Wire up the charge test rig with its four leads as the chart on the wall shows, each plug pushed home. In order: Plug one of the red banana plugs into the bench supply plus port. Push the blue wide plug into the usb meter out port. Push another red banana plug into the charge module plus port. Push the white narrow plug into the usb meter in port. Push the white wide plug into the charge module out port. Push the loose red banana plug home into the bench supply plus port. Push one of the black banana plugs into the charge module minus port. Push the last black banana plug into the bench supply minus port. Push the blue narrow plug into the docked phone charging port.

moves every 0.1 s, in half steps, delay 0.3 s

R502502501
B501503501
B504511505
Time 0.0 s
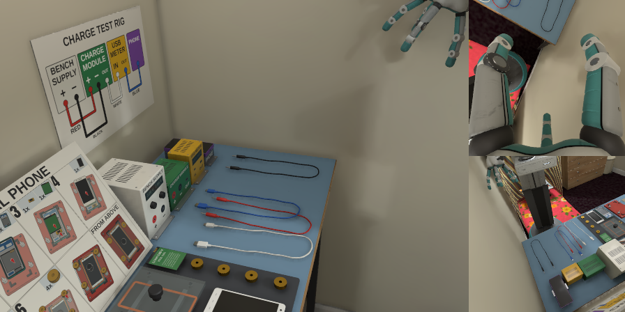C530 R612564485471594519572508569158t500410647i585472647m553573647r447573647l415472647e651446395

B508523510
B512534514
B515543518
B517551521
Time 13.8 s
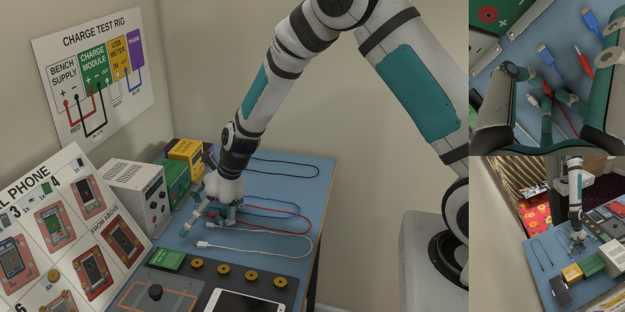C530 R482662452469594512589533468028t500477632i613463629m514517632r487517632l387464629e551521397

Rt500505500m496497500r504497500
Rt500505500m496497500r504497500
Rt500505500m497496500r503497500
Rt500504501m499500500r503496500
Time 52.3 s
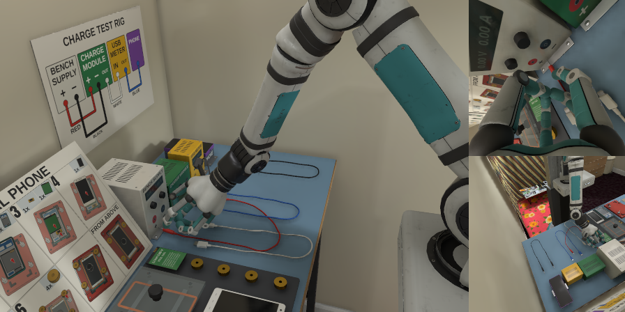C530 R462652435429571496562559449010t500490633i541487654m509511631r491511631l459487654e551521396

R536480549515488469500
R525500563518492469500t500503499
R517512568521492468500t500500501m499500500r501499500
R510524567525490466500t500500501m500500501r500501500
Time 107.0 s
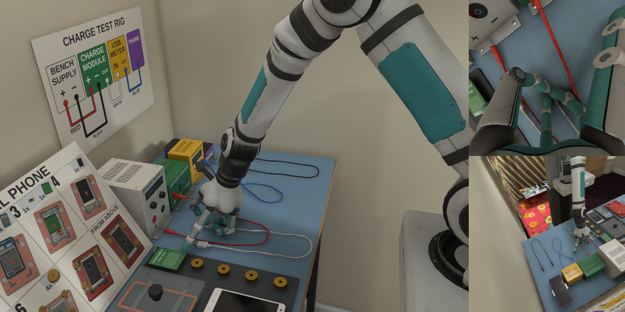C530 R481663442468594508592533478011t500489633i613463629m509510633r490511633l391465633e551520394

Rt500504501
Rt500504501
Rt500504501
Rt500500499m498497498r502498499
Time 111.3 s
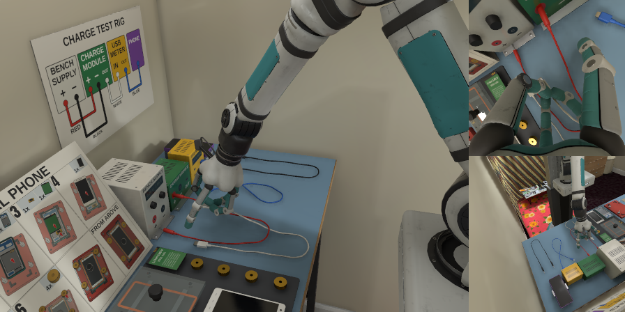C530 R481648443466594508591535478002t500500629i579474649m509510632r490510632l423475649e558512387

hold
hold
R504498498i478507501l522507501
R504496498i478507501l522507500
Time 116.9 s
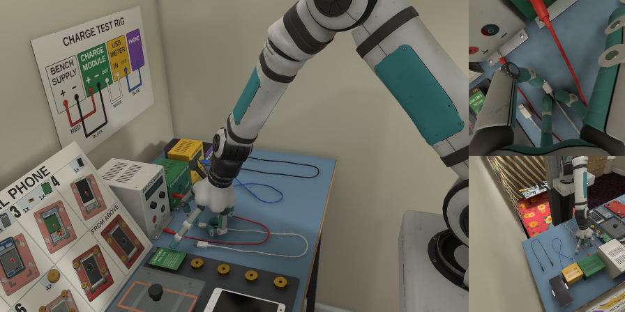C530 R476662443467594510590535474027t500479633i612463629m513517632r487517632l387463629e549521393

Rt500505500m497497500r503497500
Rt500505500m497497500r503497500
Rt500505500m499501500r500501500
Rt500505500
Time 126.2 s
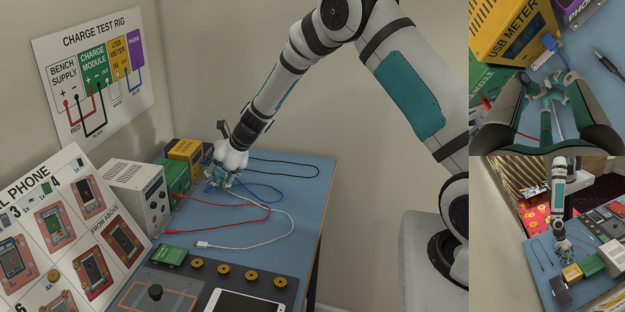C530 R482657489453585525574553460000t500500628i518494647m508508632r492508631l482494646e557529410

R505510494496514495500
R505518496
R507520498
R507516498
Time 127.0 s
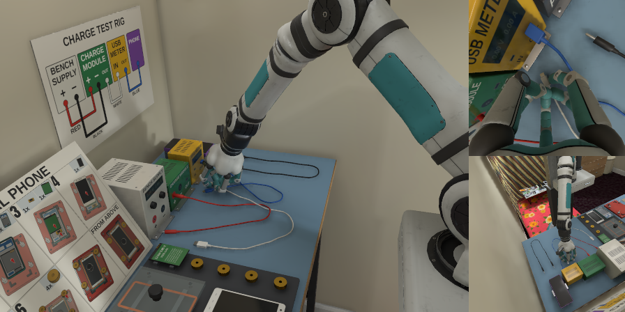C530 R482660487466589529569545443000t500500628i518494647m508508632r492508631l482494646e553530408

hold
R507502498
R507504498
R505506496
R505506496i500500499
Ri500501499
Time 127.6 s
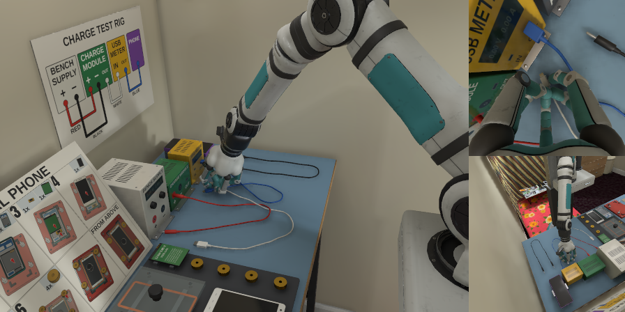C530 R482661487466589529569545443000t500500628i518494647m508508632r492508631l482494646e552530408

R505506496i499501499
Ri499502499l500501501
Rl500502501
Ri499502500
Ri495502500l505503500
R507506498500500500500i495501500
Ri495500500l504503500
Ri495500500l504504500
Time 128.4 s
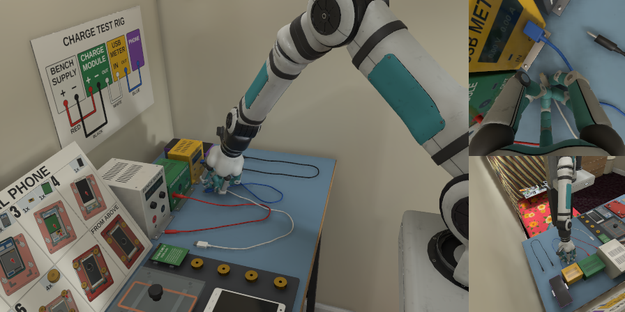C530 R482661487466589529569545443000t500500628i517495646m508508632r492508631l484494646e552530408

Ri495501499l504504500
Ri495502499
Ri495502499l503503499
Ri495502499
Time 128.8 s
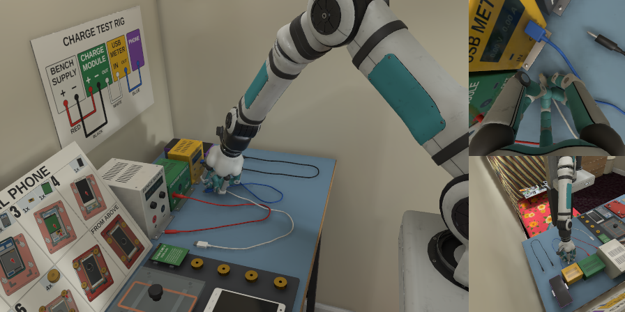C530 R482660487466589530569545443000t500500628i512496646m508508632r492508631l485495648e552530408

Ri495501499
Ri494501498
Ri492501496
Ri489502494l502502499
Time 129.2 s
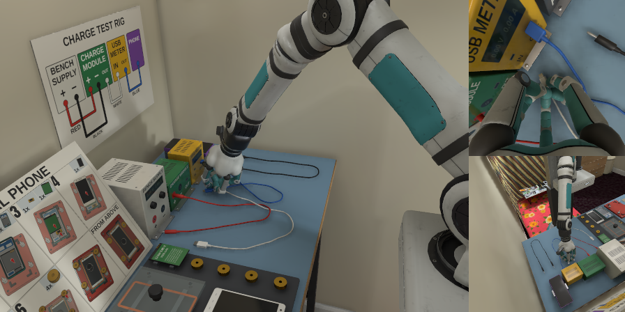C530 R482660487466589530569545443000t500500628i510497647m508508632r492508631l486496649e552530408

Ri489501494
Ri489501494
Rl503502499
Ri491502494
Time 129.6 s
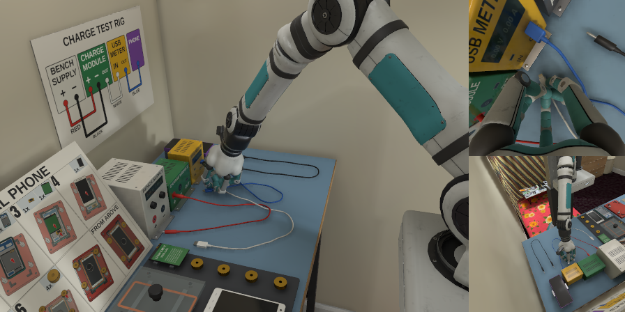C530 R482660487466589530568545443000t500500628i508498647m508508631r492508631l485496649e552530408

Ri492502495l502501499
Ri493503495
Ri493504495
hold
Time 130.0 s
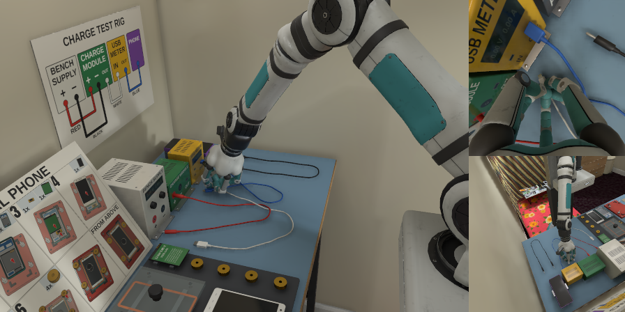C530 R482660487466589530568545443000t500500628i507497646m508508631r492508631l484495649e552530408

R507508498i493505495
hold
R507506498i492505494l502501500
hold
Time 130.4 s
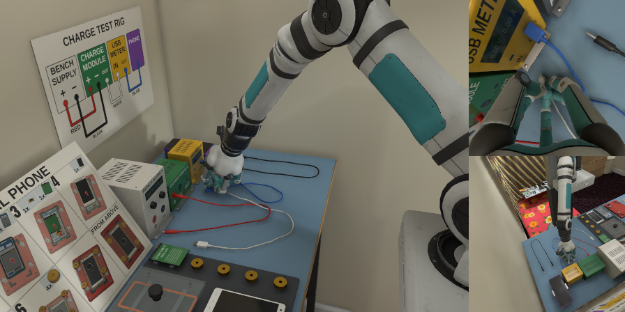C530 R482660487466589530569545443000t500500628i507497646m508508631r492508631l484495648e552530408

Ri494503496
Ri498501499
hold
Ri498500499
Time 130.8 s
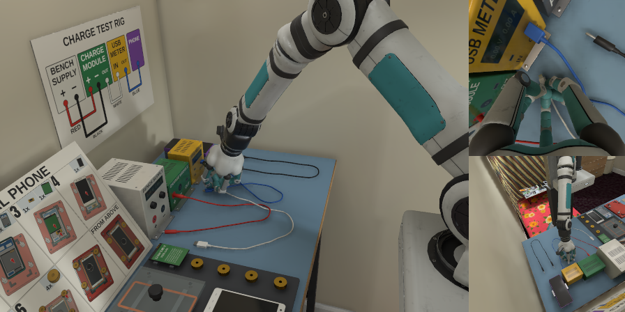C530 R482660487466589530569545443000t500500628i507498646m507508631r492508631l484496649e552530408

Ri496501498
Ri495501497
Ri493502496
R505506496i491503495
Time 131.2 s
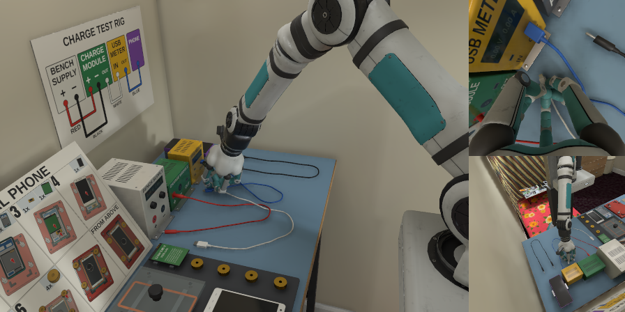C530 R482660487466589530569545443000t500500628i508498646m508508631r492508631l484495649e552530408

R505504496i490503494
R507502498i490504493
hold
Ri494503496l502501499
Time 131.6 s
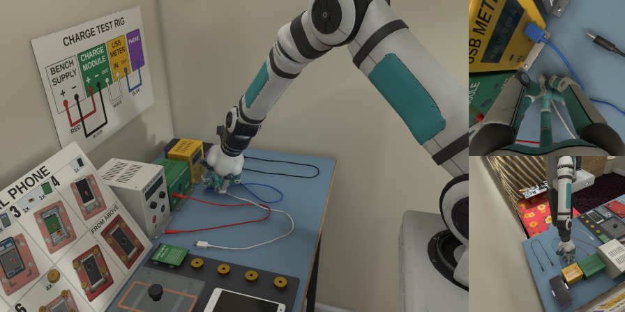C530 R482660487466589530569545443000t500500628i507498646m508508631r492508631l484495649e552530408

R505504496i499502499
Ri500501500
Ri500501500l502501500
hold
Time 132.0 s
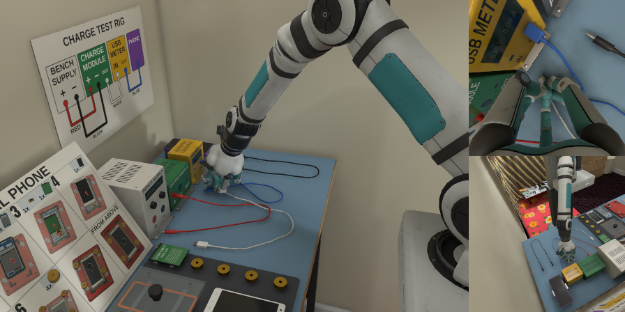C530 R482660487466589530569545443000t500500628i505497645m507509631r492508631l484496650e553530408

Ri499503499
Rt500501500i502501500m500499500r500499500l498501499
Rt500499500i505499501l495500500
Rt500500499m499500500r501500500
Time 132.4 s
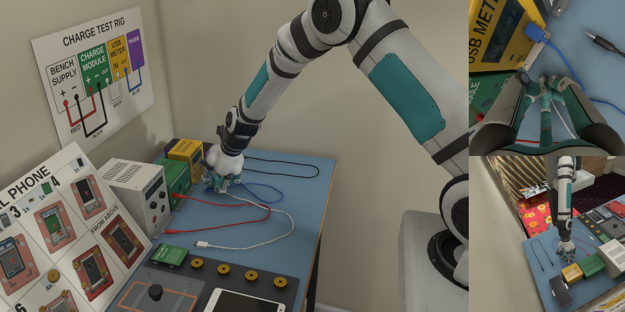C530 R482660487466589530569545443000t500500628i507497646m508508631r492508631l484495650e552530408

Rt500500499i505498500r501500499l495499500
Rt500501500i505498500m499500499l495499500
Ri505498500l495498500
Ri504498500l495498500
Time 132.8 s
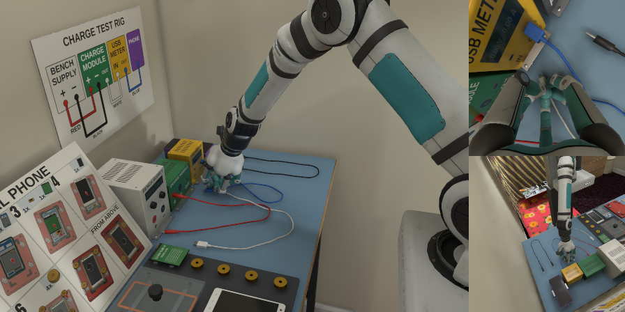C530 R482660487466589530569545443001t500499628i511496647m509509632r491508632l483495649e552530408

Rl499499499
Rl503501498
Rl505501498
Rl504501499
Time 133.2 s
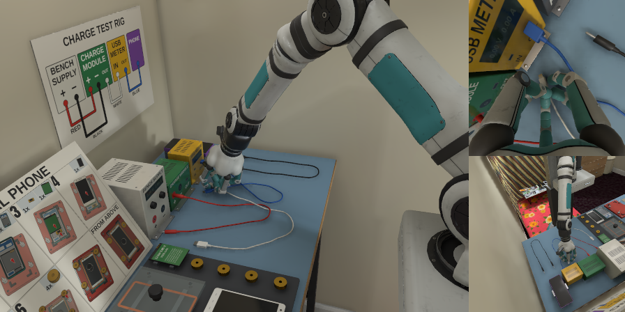C530 R482660487466589530569545443001t500500628i516494646m509509632r490509632l478493648e552530408

Ri500501500
hold
hold
hold
R504502495i501500500
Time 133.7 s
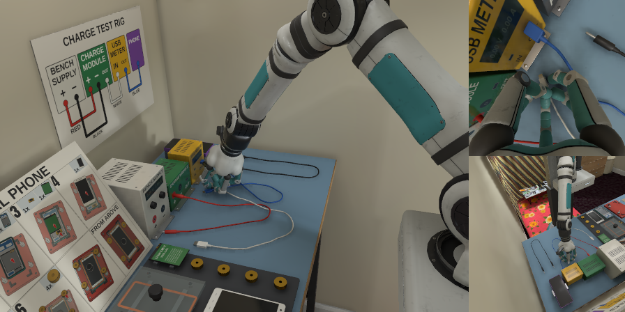C530 R482660487466589530569545443001t500500628i517494646m509509632r490509632l482494647e552530408

hold
R504502495
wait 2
Ri495502500l503501500
Rl505502500
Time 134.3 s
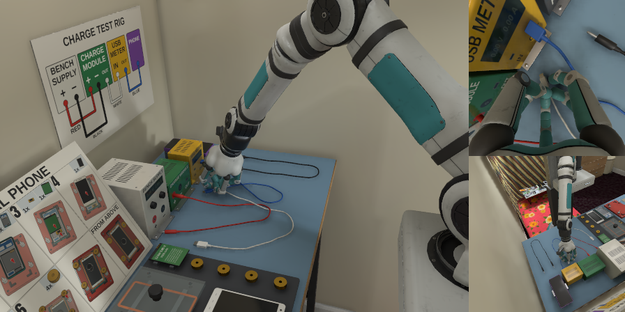C530 R482660487466589530569545443001t500500628i518494646m509509632r490509632l482494647e552530408

hold
Ri495501500l505502500
Ri495501500l505502499
Ri494502499l506502499
Ri493502498l506502498
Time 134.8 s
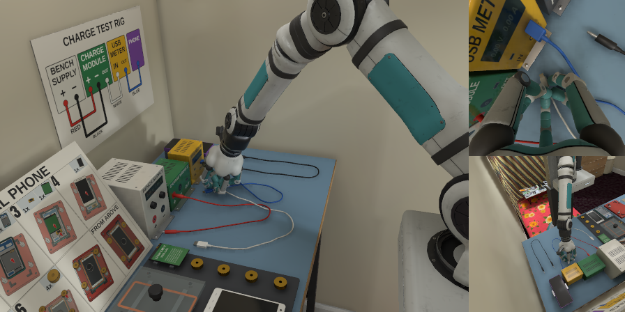C530 R482660487466589530569545443001t500500628i514496646m509509632r490509632l486495647e552530408

Ri492502496l507501498
Rl508501497
hold
hold
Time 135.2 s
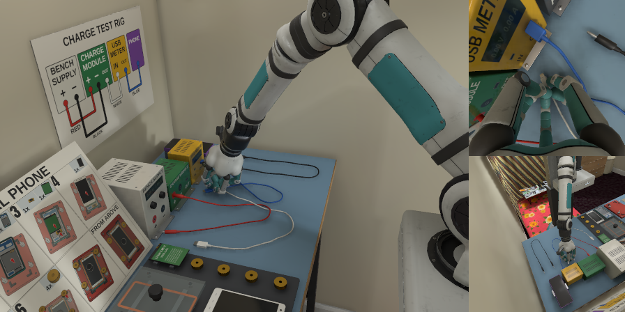C530 R482660487466589530569545443001t500500628i511497648m509509632r490509632l488497648e552530408

R507506498i494501497
R507508498
hold
hold
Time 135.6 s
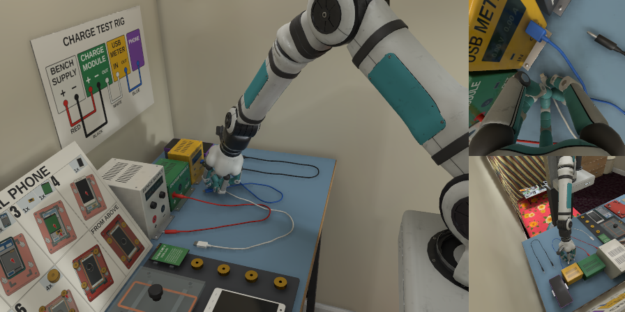C530 R482660487466589530569545443001t500500628i510497647m509509632r490509632l489497648e552530408

R506504499
R506502499
R504496498
R505492496
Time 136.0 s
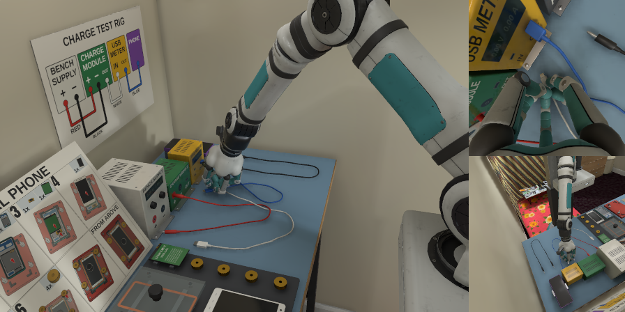C530 R482660486466589530569545443001t500500628i510497647m509509632r490509632l489497648e552530408

R507488498
R506486499
R504484498l504501498
R504486498
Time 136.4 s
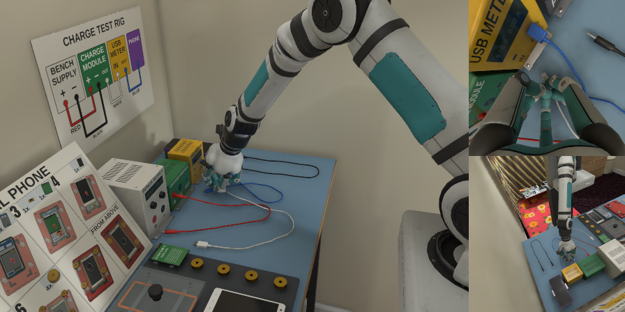C530 R482659486466589530569545443001t500500628i507497646m509509632r491509632l493497646e553529407

hold
hold
R507500498
R507498498
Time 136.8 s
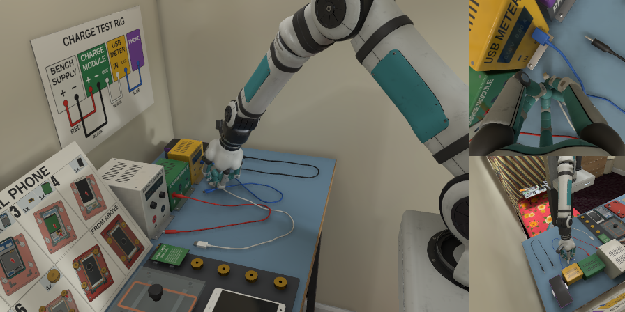C530 R482656487466589530569545443001t500500628i507497646m509510632r491509632l493496646e553527406

hold
hold
hold
R522496494501496498500
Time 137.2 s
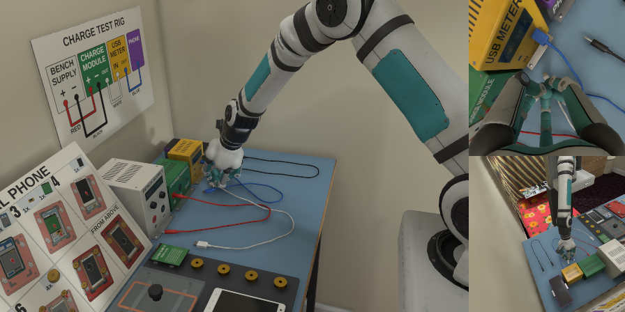C530 R482655487466589530569545443001t500500628i507497646m509510632r491509632l494496646e554527406

R543488489500490497500
R564484485499478494500
R580484480499466492500
R592490476499460492500
R596498474499456494500
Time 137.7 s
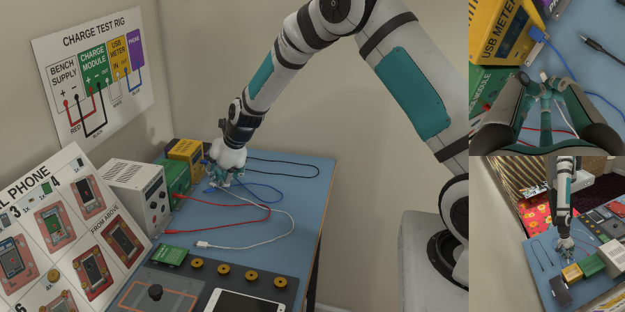C530 R486654486467590529571544445001t500500628i507497646m509510632r491509632l494496646e556525405

R597506473500456497500
R595514473499460502500
R579526477496476502500
R560536482494490498500
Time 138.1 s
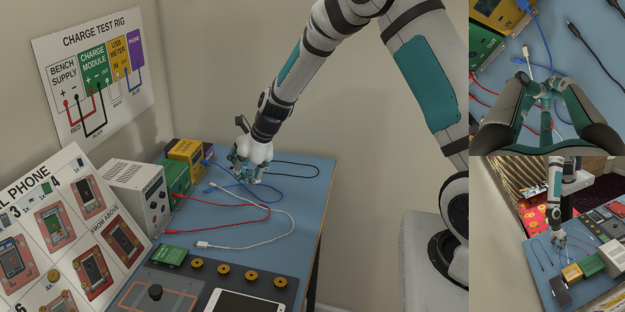C530 R504651481465592519586540468001t500500628i507497646m509510632r491509632l494496646e566519404

R540538487492498497500
R526532492494502498500
R514520495
hold
